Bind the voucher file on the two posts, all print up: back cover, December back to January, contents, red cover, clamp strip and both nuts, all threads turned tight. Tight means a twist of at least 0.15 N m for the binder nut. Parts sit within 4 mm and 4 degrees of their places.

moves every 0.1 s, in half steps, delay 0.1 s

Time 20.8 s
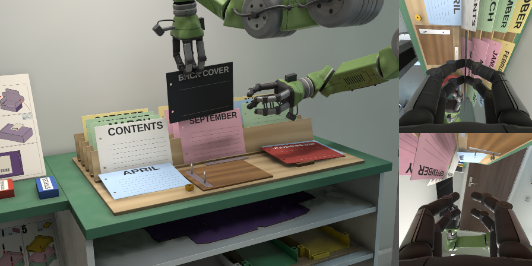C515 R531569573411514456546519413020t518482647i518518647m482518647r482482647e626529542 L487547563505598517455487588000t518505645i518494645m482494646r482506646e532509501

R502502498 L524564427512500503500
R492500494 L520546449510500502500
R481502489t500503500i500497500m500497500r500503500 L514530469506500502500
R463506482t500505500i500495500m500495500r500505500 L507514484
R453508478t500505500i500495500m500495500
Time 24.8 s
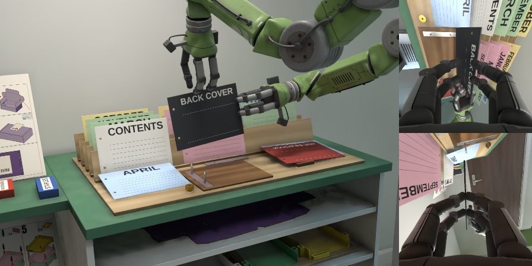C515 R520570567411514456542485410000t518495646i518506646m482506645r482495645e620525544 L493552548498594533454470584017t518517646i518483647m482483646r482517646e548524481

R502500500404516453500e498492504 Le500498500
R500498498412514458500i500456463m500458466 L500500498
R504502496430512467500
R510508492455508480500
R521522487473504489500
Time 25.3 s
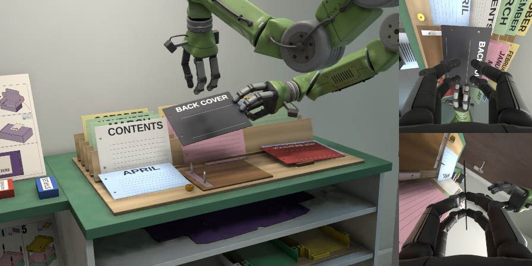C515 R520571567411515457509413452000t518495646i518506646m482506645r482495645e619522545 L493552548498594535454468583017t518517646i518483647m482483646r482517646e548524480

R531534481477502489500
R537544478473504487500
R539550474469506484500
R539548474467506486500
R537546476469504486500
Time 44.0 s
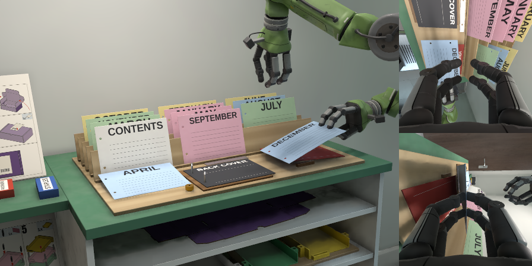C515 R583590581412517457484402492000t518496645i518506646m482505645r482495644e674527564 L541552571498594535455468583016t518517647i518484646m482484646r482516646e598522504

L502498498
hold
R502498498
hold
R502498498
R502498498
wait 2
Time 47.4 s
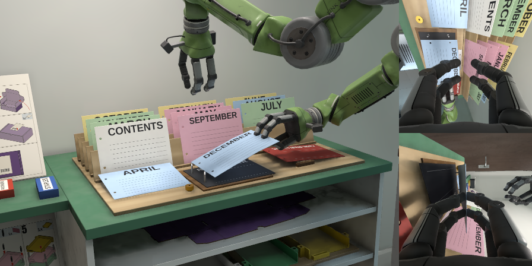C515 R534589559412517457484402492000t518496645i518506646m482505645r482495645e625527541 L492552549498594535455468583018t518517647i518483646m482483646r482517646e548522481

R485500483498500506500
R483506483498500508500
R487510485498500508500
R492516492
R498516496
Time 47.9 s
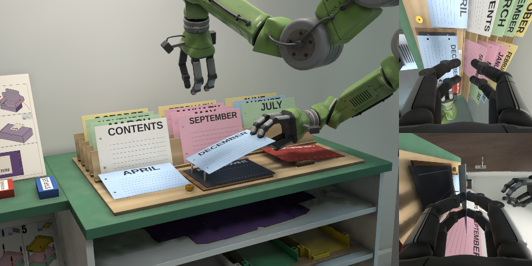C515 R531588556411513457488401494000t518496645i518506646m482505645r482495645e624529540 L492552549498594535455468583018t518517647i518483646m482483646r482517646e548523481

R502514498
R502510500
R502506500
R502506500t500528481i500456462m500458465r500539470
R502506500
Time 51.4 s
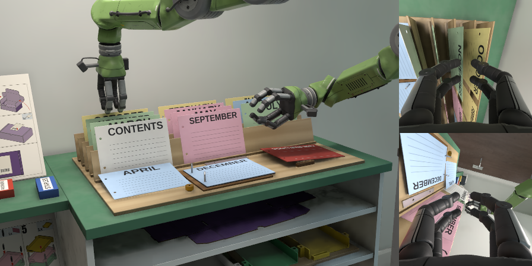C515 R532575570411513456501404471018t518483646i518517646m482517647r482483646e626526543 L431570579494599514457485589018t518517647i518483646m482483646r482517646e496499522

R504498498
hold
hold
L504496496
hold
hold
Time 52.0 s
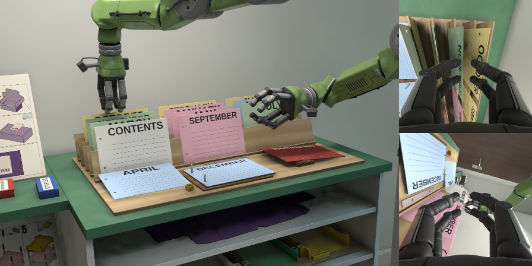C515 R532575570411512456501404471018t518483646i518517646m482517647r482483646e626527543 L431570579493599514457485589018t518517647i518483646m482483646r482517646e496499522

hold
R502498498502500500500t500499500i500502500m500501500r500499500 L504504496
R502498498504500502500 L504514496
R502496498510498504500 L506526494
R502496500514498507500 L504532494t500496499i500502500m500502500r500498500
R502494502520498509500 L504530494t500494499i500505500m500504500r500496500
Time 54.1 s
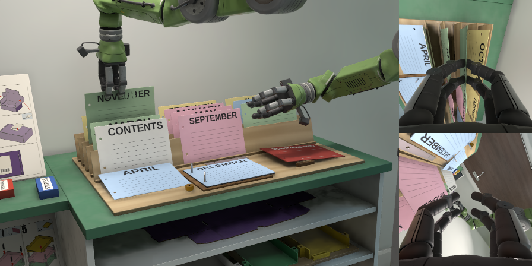C515 R532572571411514456532450420021t518482646i518518646m482518647r482482646e627529541 L433557574493599514456484589000t518505645i518494645m482495645r482505645e499500518

R502494502525498513500 L545410482502500498500
R502494502525498513500 L580442470504500496500e552504468
R502494500525496511500 L606472459504500494500
R504492500525496511500 L614486455504500494500
R504496498525496511500 L616500456504502494500
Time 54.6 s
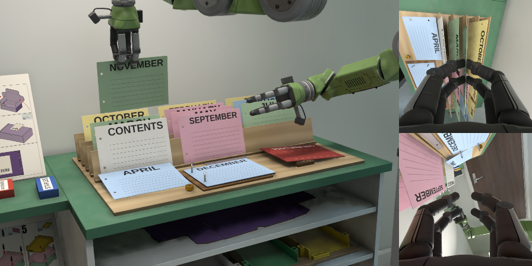C515 R531571572411514456539473412021t518482646i518518646m482518647r482482646e627529541 L447538569494598517456482588000t518504645i518494645m482495645r482505645e509498512

R502494500525496513500 L612502459504502494500
R500496502525496513500 L602514463504500492500
R500496502525498511500 L588524466
R500494502525498511500e502500496 L569532473502500494500e548540464
R500494500525496511500 L557536479e538538470
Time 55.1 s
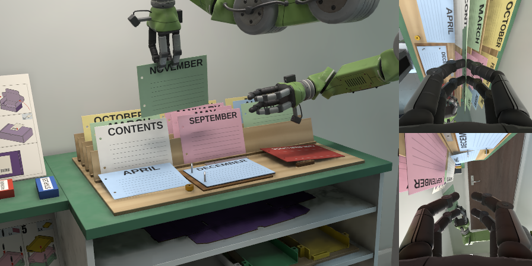C515 R532570572411514456544496410021t518482646i518518646m482518647r482482646e627530541 L471540560497598522455479587000t518504645i518494645m482495645r482505645e529508498

R500496500521496511500 L547538482502500496500
R502496500516498509500 L543536484502500496500
R502496498512500505500 L543538484502500496500
R502498498508500502500 L543538482502502496500
L541536482502502496500
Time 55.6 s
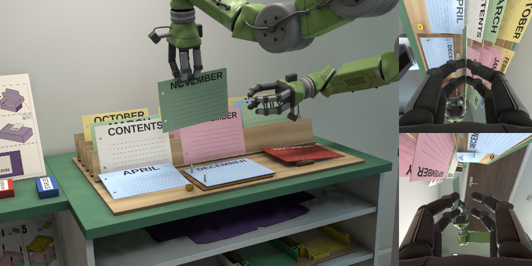C515 R531569573411514457545517412021t518482646i518518646m482518647r482482646e628531540 L485550555500597524455479587000t518504645i518494645m482495645r482505645e538516491

R500500498 L539534484502500496500
R492500494 L535532486502500498500
R481502489t500502500i500498500m500497500r500502500 L527524489502500498500
R463504480t500505500i500496500m500495499r500504500 L516512493
R453506476m500495499r500504500
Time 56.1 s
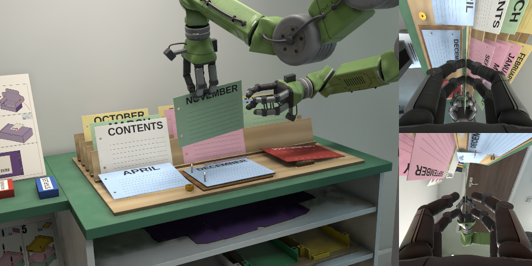C515 R530569572411514457545518413021t518482646i518518646m482518647r482482646e627531540 L494558552502597526455478586000t518504645i518494645m482495645r482505645e546521484

R457506478t500505500i500496500m500495500r500505500
R471504485t500505500i500496500m500496500r500505500
R486500491i500496500m500496500r500505500
Rt500505500i500496500m500495500r500505500
Rt500505500i500496500r500505500
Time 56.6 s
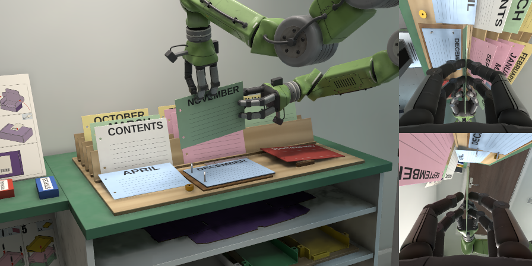C515 R520571567411514457545518413007t518490646i518513646m482511646r482488646e623531541 L495559551503597526455478586000t518504645i518494645m482495645r482505645e546521484

R502498498t500505500i500496500m500496500r500505500
Ri500496500m500496500r500504500
Rt500505497i500492496m500491496r500509496
R500500498t500518489i500474485m500473484r500526484 L500502500
Rt500528480i500461471m500460469r500540469 L500502500
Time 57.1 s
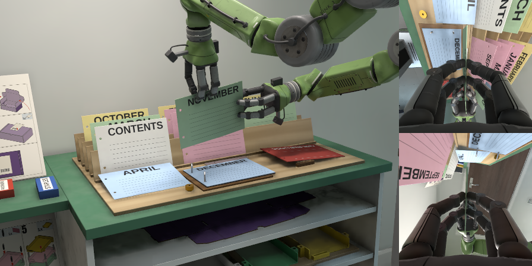C515 R520571567411515457545518413000t518495647i518509647m482507647r482493647e623531541 L495559551503597526455478586000t518504645i518494645m482495645r482505645e546521484

Rt500531477i500458466m500457464r500543464
Rt500530478i500459467r500542465
Rt500529479
L500498498500500502500
Lt500484491i500524486m500524486r500476486
R502498500 Lt501500500i500501500m500501500r500499500
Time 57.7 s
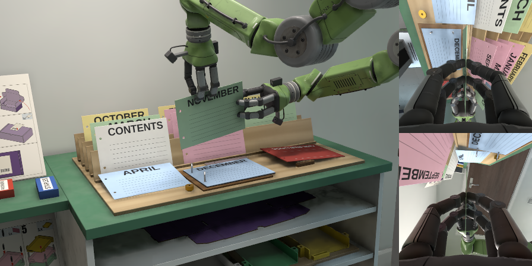C515 R520571567411515457545518413000t518497645i518507645m482506646r482495646e623531541 L495559551503597526455478586000t518505645i518494645m482495645r482506645e546522484

Lt500501500i500499500m500499500r500501500
Lt500501500i500499500m500499500r500501500
Lt500501499i500499499m500499499r500501499
Lt500502499i500498499m500498499r500502499
Lt500506500i500494500m500493500r500506500
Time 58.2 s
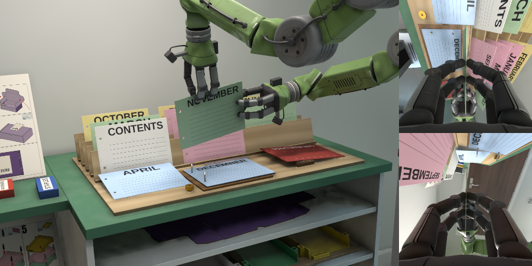C515 R520571567411515457545518413000t518497645i518507645m482506646r482495646e623531541 L494559551503597526455478586000t519508646i518492646m482492646r482508645e546522484

Lt500506501i500494501m500493501r500507501
Lr500505501
Lr500502501
L502492498t500503500i500497500m500497500r500503500
L502482494i500497500r500502500
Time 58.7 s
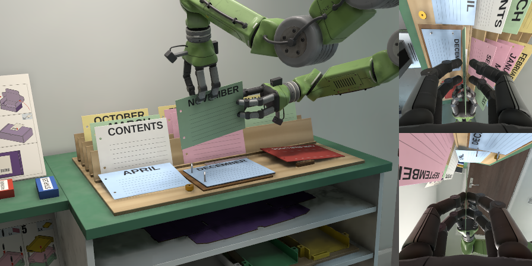C515 R520571567411515457545518413000t518497645i518507645m482505646r482495646e623531541 L494559551502597526455478586012t519514646i518486646m482486646r482515646e546522484

R502498498492500498500 L501472488504500502500m500498500
R502498498476504491500 L499466484512498505500
R502498498453508478500 L497468484514498507500
R502500496426512464500 L499480486512498507500
R502498498408514456500 L500492492508498504500
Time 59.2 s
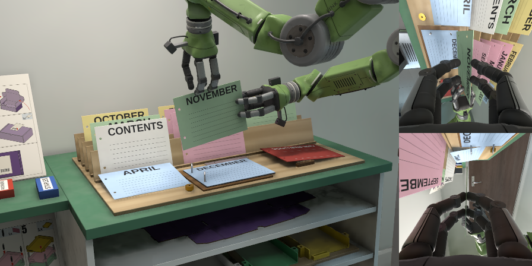C515 R520571567411514457542493410000t518497645i518507645m482505646r482495646e623530541 L494552549499595533455470584017t519517646i518483646m482483646r482516646e548521481

R502500500400516451500
R500500500404514453500
R500500498412514458500
R504502496431510469500
R512510493459506480500 L502498496
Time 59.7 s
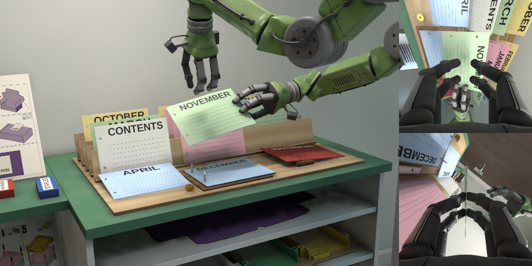C515 R520571567411515457513417445000t518497645i518507645m482505645r482495645e621527543 L493552548497594535454468583017t519517646i518483646m482483646r482516646e550522480

R523522487475504489500
R531536479475504489500
R537546476471504487500
R537548476469504484500e510504494
R539548476469506484500e508504494
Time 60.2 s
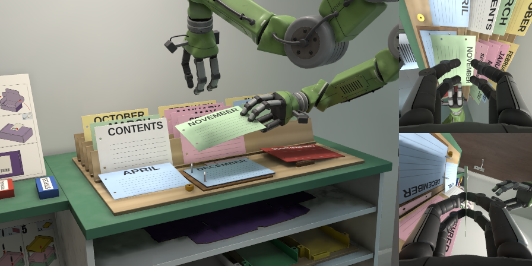C515 R526579563411514456500405470000t518497645i518507645m482505645r482495645e623527541 L493552548497594535454468583017t519517646i518483646m482483646r482516646e550522480

R539546476469506484500
R533542478473504487500
R525530483480502491500
R517518489488502495500
hold
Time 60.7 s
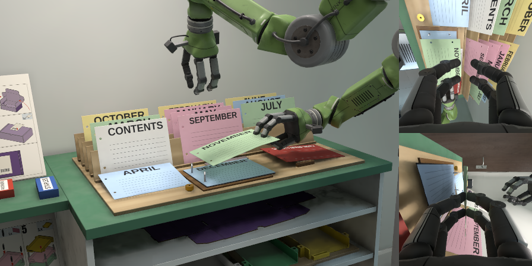C515 R534589558411514457488401493000t518497645i518507645m482505645r482495645e625529540 L493552548497594535454468583017t519517646i518483646m482483646r482516646e550521480

hold
hold
R490500492502500496500
R481500485504500492500
R477500481504500492500
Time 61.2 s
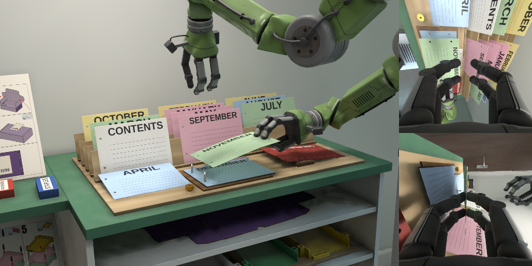C515 R534590557411515457486401494000t518497645i518507645m482505645r482495645e626529540 L493552548497594535454468583017t519517646i518483646m482483646r482516646e550521480

R479500481502502492500
R487506487
R496512496
R502512500502500500500
R502510502
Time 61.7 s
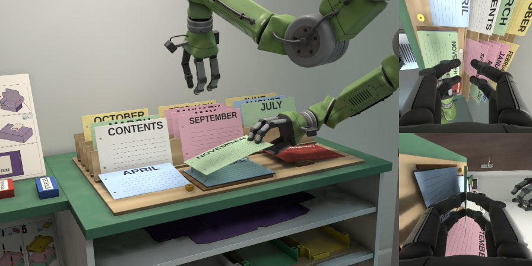C515 R529592554412520458481402492000t518497645i518507645m482505645r482495645e625528538 L493552548497594535454468583017t519517646i518483646m482483646r482516646e550521480

R502508500e502510500
R502508500
R502506498 L502498498
R502504498
R502504498
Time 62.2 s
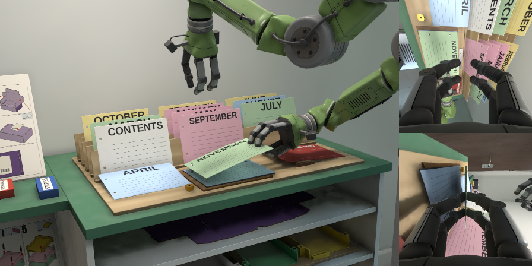C515 R530594554412521458481402491000t518497645i518507645m482505645r482495645e624530539 L493552548497594535454468583017t519517646i518483646m482483646r482516646e550522480

hold
hold
hold
Rt500522486i500467478m500465475r500534476 L492502504500500502500
R502500498t500508496i500487494m500487493r500513493 L479506513498500504500
R502502498t500499500i500500501m500500501r500499500 L459512526498502506500
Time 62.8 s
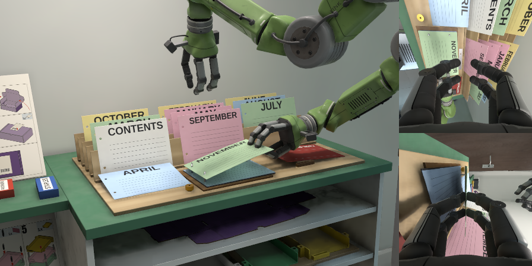C515 R530595554412521458481402491000t518497645i518507645m482506646r482495646e624530539 L493552548497594535455468583017t519517646i518483646m482483646r482516646e549522480

R502504500t500499500i500501500m500501500 L440516539496502508500
Rt500499500i500502500m500501500r500499500 L421520550493502512500
Rt500499499i500502499m500502499r500499499 L415522556493502514500
R502500498502500496500t500494499i500505499m500505499r500494499 L411522556493502514500
R502498498504500490500t500490500i500509500m500510500r500490500 L411522554493502516500
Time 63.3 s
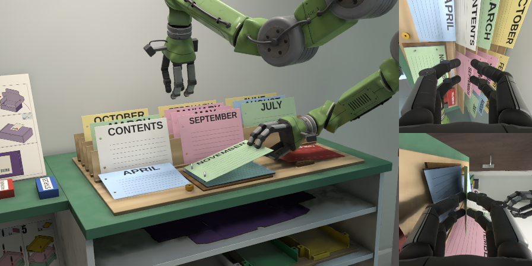C515 R530596555412521458481402491000t518494646i518510646m482508646r482492646e624530539 L476557559491595530459469586017t519517646i518483646m482483646r482516646e537522492

R504498498507500484500t500491501i500507501m500508501r500492501 L411522556493502516500
R506496500511500479500i500503501 L411522556493502516500
R514496505509500480500t500498501 L411522556493502516500
R524494509507500486500 L411524556495502516500
R531490518504498496500 L411524558495502516500
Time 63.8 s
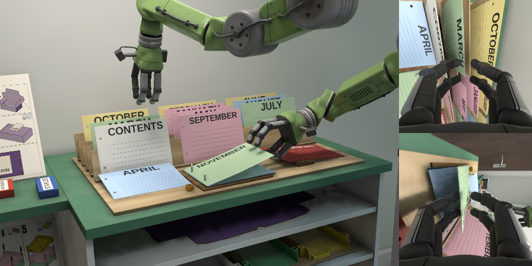C515 R531596555416536460468407485018t518483646i518517646m482517647r482484646e626527536 L453564573481595524464471589017t519517646i518483646m482483646r482517646e521518507

R531480526506498506500 L413522558493502516500
R514456537509496518500 L417520554493502514500
R498436542513492527500 L428518547495502514500
R488422545517492531500 L448512532
R488428539515492531500 L469506519500500508500
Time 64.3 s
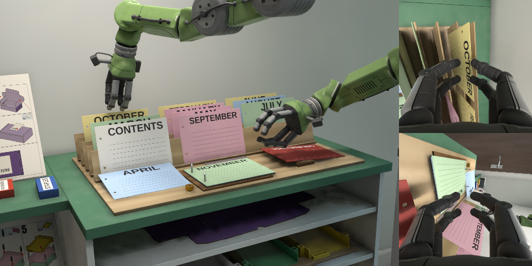C515 R535588563414532460476406478018t518483647i518517646m482517647r482484646e629525537 L431570587472594518469473591017t519517646i518483646m482483646r482517646e505507523

R491444530511494525500 L486500507
R495464518507496514500
R502482508504498508500
hold
hold
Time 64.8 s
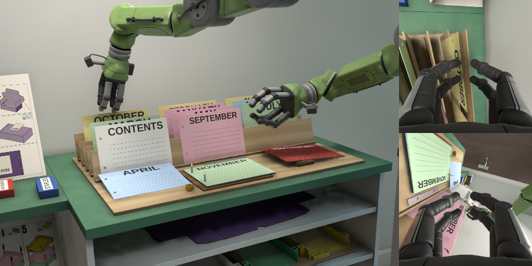C515 R532576570411520458493405468018t518483647i518517646m482517647r482484646e627525541 L426571590469593518470473591017t519517646i518483646m482483646r482517646e502503526

hold
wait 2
L504496496
R504500498 L506496496
hold
L504496498
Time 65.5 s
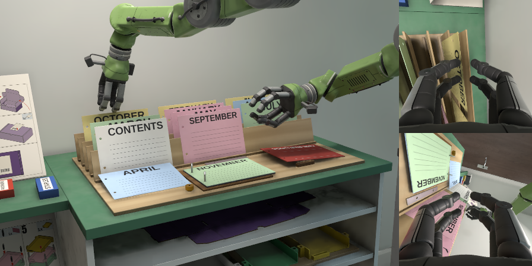C515 R532575570411519458494405468018t518483647i518517646m482517647r482484646e627525541 L426571590468593518470472591017t519517646i518483646m482483646r482517646e502504525

R502498498
hold
Rt500499500i500502501m500501500r500498500 L504502498
R502498498504500500500 L504510496
R502498498508500502500i500501500r500499500 L504520496
R502496500512498507500 L504530494
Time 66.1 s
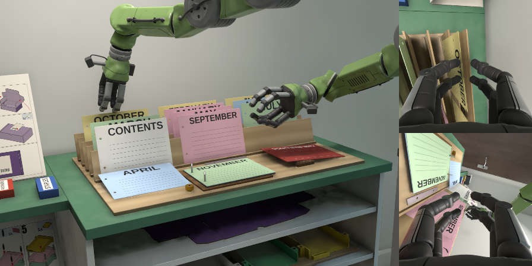C515 R533575570411519458494405468019t518483647i518517647m482517647r482483647e627525541 L426571590468593518470472591017t519517646i518483646m482483646r482517646e502504525

R502496500516496509500 L504532494t500496500i500505500m500504500r500496500
R502494502519496511500 L504524494
R502496500523496513500 L504514496t500496500i500505500
R502496500525494513500 L504506496t500496500i500505500m500504500r500496500
R502494500525494513500 L504500494t500496500i500505500m500504500r500496500
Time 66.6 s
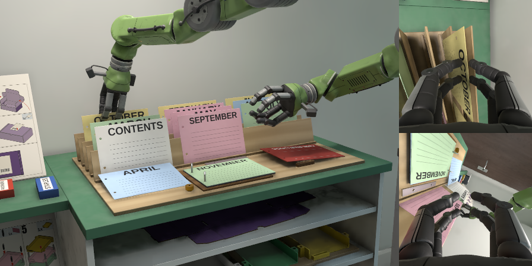C515 R532575570411519459503411454020t518482647i518518646m482518647r482482647e628526540 L426579589469593518470472591009t519513646i518487647m482487646r482513646e502506525

R502494502525496513500 L506496490t500496500i500505500m500504500r500496500
R502496500525496513500 L509496488t500496500i500505500m500504500r500496500
R502494500525494513500 L509496488t500501500i500500499m500504500r500496500
R502492500525494513500 L506492490i500499499m500504500r500496500
R502494502525496513500 L506480492t500498500i500503499m500501500r500499500
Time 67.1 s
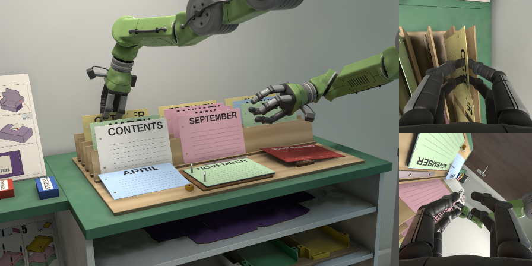C515 R532574571411518459514423437020t518482647i518518646m482518647r482482647e628527540 L427579587468593518470472591001t519508647i518492647m482491646r482509646e503508524

R502496500525496513500 L506458490t500485493i500521490m500518490r500481490
R502494500525496513500 L509434486t500473485i500537476m500535476r500466476
R502494500525494513500 L509412486t500468477i500544464m500543464r500458464
R502494500525494513500 L509400486t500469478i500542465m500541466r500459467
R502494502525496513500 L508394490i500541466m500541467
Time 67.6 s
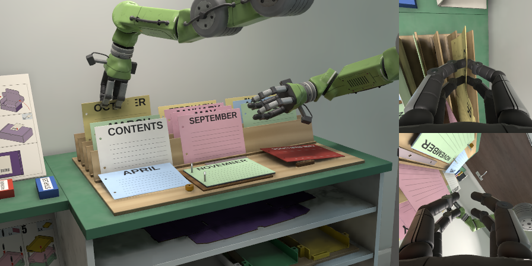C515 R532573571410517459526444422020t518482647i518518646m482518647r482482647e628529540 L428567585468593518470472591000t519506646i518496645m482495645r482505645e506508521

R502496500525496513500 L506390494m500540468r500460468
R502496500525494513500 L523396489498500498500e504460502
R500494500525494511500e498502504 L551416476498498496500e525480487
R502494502525496511500 L580446462500496494500e545504472
R504496500525496513500 L598476453500496494500
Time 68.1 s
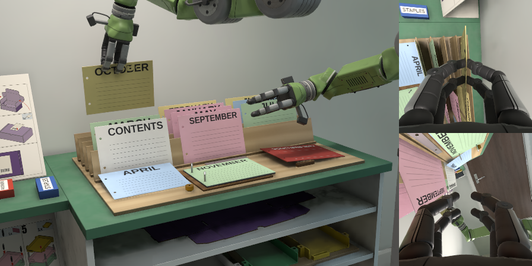C515 R532571572411516458534464413020t518482647i518518646m482518647r482482647e628529540 L432544582469593518470472591000t519506645i518496645m482495645r482505645e508502519

R504492500525496513500 L607490449498496494500
R502494500525494513500 L609500447498494492500
R500496500525494513500 L607500449498494492500
R500496502525496513500 L605502449498496492500
R500494502523496513500 L598508453498496492500
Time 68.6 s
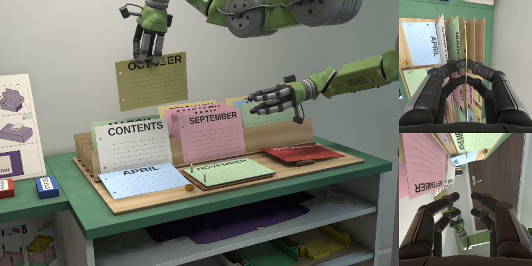C515 R532571572411515457542491410020t518482647i518518646m482518647r482482647e628530540 L459539569473595517464473589000t519506645i518496645m482495645r482505645e525509506

R502494500523496513500 L588518456498496492500
R502494500523496511500 L574528464498496494500i500542465
R500496500520496509500 L559534471498496494500
R500498500514496507500 L547538476
R500498500508498504500 L539538480498498496500
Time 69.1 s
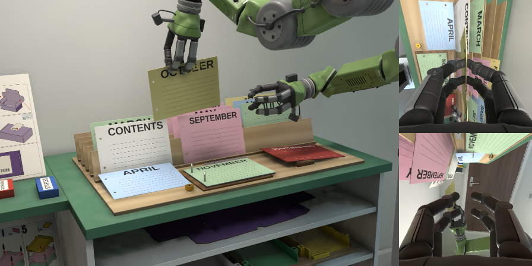C515 R532569572411514457545512411020t518482647i518518646m482518647r482482647e628531541 L478543560476596517460475588000t519506645i518496645m482495645r482505645e539515494

R500498500506500502500 L537538482498498496500
L537536482500498496500
L537536480500498496500
L537536482500498496500
R498500496 L535534484
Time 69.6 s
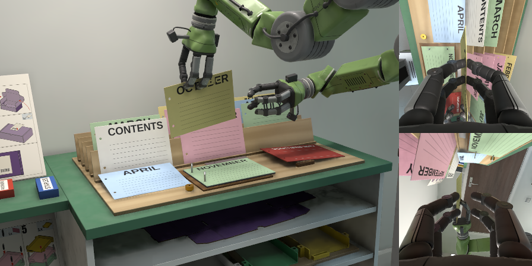C515 R531569573411514457545519413020t518482647i518518646m482518647r482482647e627531541 L489553554479597516457477587000t519506645i518496645m482495645r482505645e546520487

R486502491 L529528485500498498500
R471504485t500505500i500496500m500495500r500505500 L519516489500498498500e509516488
R457504478 L508508494e502512498
R455506476t500505500i500496500m500495500r500505500e480498505 Le498506502
R463502480t500505500i500496500m500494500r500505500 Li500542464m500540469r500461469
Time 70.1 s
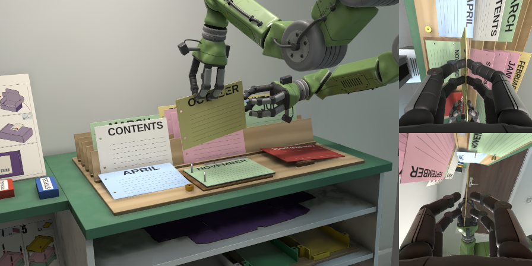C515 R526570570411514457545519413014t518486647i518515646m482515647r482485647e625532541 L495560552481597515455478587000t519506645i518496645m482495645r482505645e549524482

R479502487t500505500i500496500m500495500r500505500
R492502492t500505500i500496500m500494500r500505500
Rt500505500i500495500m500494500r500505500
Rt500504500i500495500r500505500
Rt500503500i500495500m500499500r500501500
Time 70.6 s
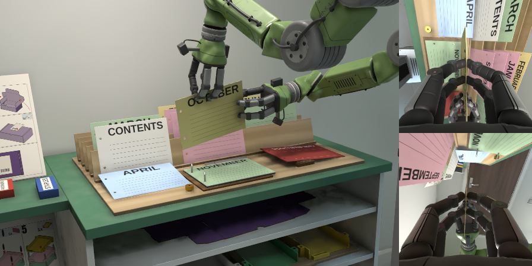C515 R520571567411514457545519413002t518492647i518510646m482508647r482491647e623531541 L495560552481597515455478587000t519506645i518496645m482495645r482505645e549524482

Rt500506497i500491496m500489495r500510495
Rt500519489i500473484m500471482r500528483
Rt500530479i500460469m500458466r500541468 L500500500
Rt500531477i500458465m500456463r500544464
hold
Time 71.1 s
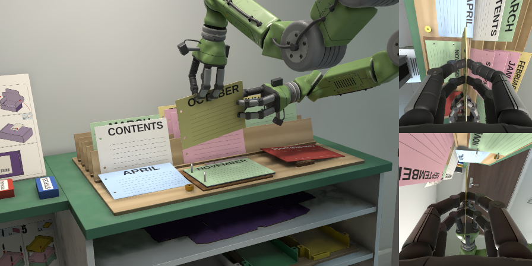C515 R520571567411514457545519413000t518496646i518507646m482505646r482494646e623531541 L495560552481597515455478587000t519506645i518496645m482495645r482505645e549524482

Rr500542465
hold
Lt500476484i500535474m500532479r500468479
Lt500491496i500513494m500512495r500488495
Lt500501500i500500501m500500501r500500501
Lt500501500i500499500m500499500r500501500
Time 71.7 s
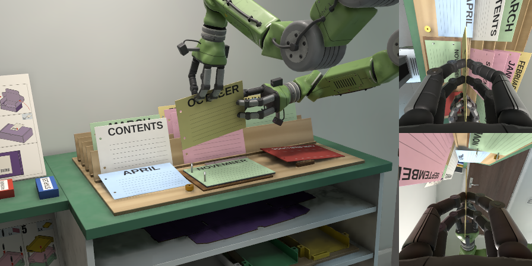C515 R520571567411514457545519413000t518497645i518507646m482505646r482495646e623531541 L495560552481597515455478587000t519506645i518495645m482494645r482505645e549524483

Lt500501499i500499499m500499499r500501499
Lt500501499i500498499m500499499r500502499
Lt500505500i500494500m500495500r500505500
Lt500506500i500492500m500493500r500507500
Lt500504501i500494501m500494501r500506501
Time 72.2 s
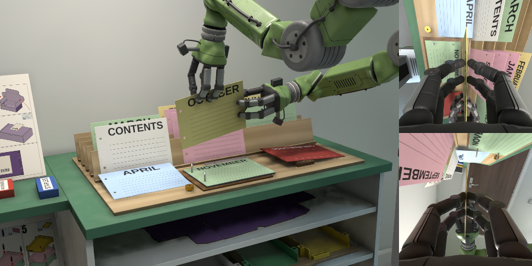C515 R520571567411514457545519413000t518497645i518507646m482505646r482495646e623531541 L495560552481597515455478587005t519512646i518490646m482490646r482510645e549524483

Lt500502501r500503501
L502496498t500503501i500497501m500497501r500503501
L504484496i500497500
R502498498496500500500 L506472494502500500500m500498500
R502498498484502493500 L502466492508502494500
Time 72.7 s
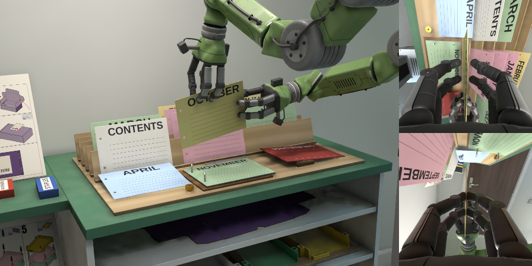C515 R520571567411514457545519413000t518497645i518507646m482505646r482495646e623531541 L495558552481597515455478587017t519517647i518484647m482484647r482516646e549523482

R502498500467506484500 L497470488517504487500r500501500
R502500500439510469500 L491478488523504481500
R502500498414512458500 L486486489523504479500
R500498498402514453500 L488492493519504485500
R500498498402516453500 L492494496512504491500
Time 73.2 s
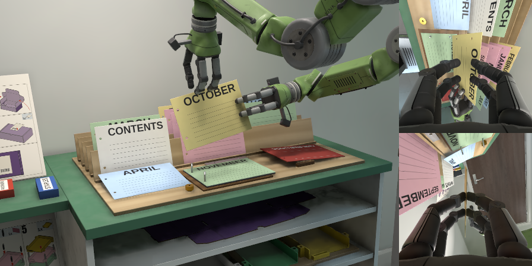C515 R520571567411514456537465414000t518497645i518507646m482505646r482495646e622529542 L493552550494595531455470584018t519517647i518483646m482483646r482517646e549523481

R502500498408516456500 L498496496506502496500
R504500498420512462500
R508506494445508475500
R514514491469504486500
R525530483477504489500
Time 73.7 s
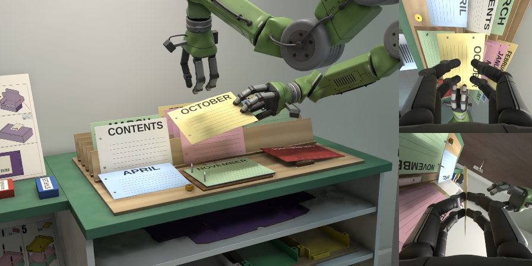C515 R521572567411514457508411454000t518497645i518507646m482505646r482495646e621526543 L493552549497594535455468583018t519517647i518483646m482483646r482517646e548523481

R535542478473504487500
R539548474469506484500
R539546476469506484500e510506494
R539548476469504484500e506506498
R537546476471504487500e506508500
